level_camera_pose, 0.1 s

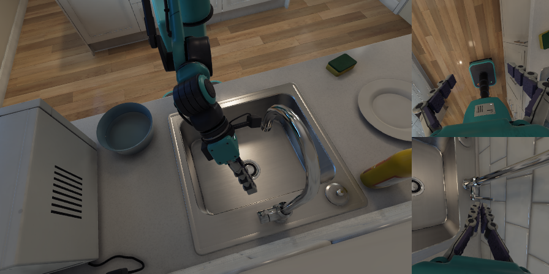R 65 515 135, 44 75 -49, -1 -55 -84, 3. L 428 360 1063, 0 100 0, 25 0 -97, 116. Camera 862, -7 88 46, 100 8 0
R516629284544575451499445416003 L607590516500600500525500403116

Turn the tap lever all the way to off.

R510619291544575451499446416043
